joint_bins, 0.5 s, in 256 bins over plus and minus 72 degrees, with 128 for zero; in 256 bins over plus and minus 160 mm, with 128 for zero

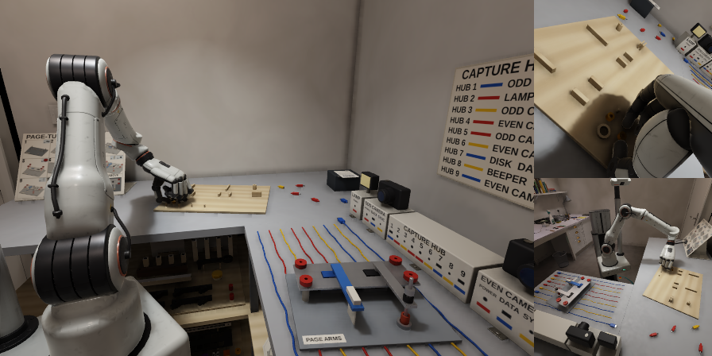R joints -61 23 95 -63 89 91, 442 412 7, -1 -1 -100, 75 -67 0, 11, tips 24 43 154, 25 89 156, 9 62 106, -14 57 94, -30 55 85. Torso joints 333. Base. Camera -17 -500 380, 71 65 -27, 67 -74 0

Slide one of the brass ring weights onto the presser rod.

128 128 128 128 128 128 5 128 133 128 129 123 128 128 128 128 128 128 128 128 128 128 128 128 128 128
